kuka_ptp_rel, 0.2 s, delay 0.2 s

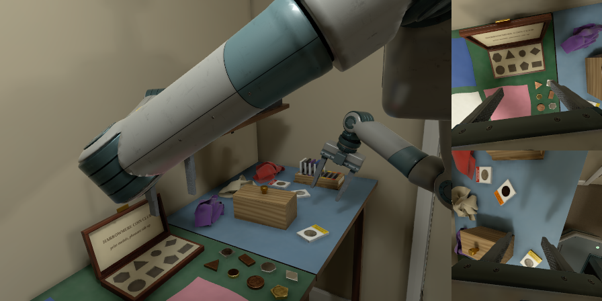R joints -14 -5 28 127 16 -95 62, 377 -351 99, 36 7 -93, -93 -4 -36, 80. L joints 55 24 -65 91 58 -98 57, 614 123 216, 0 0 -100, 0 -100 0, 128. Torso joints 931. Base. Camera 8 659 589, 59 -75 -30, -80 -60 -8

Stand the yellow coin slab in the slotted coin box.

R: PTP_REL {A1 0.77, A2 -0.40, A3 -0.70, A4 -0.94, A5 1.32, A6 -3.38, A7 6.64}
